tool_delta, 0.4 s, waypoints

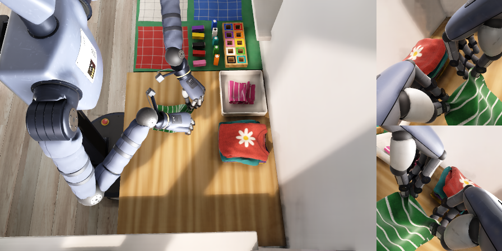R -9 1100 448, 11 99 11, 98 -13 13, 0, tips 19 45 121, 25 59 126, 4 56 125, -13 50 122, -27 52 109. L 20 1098 522, -3 97 -25, -75 14 65, 0, tips 15 -37 126, 22 -51 126, 2 -48 126, -13 -46 122, -28 -49 109. Base. Camera 1985, 1 93 37, 100 -1 0

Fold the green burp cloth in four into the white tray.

R517512469497498496500t500523488i495480492m500492496r500500500l500500500 L493502462504499498500t504464482i497520491m502510494r500500500l500500500 B500500500
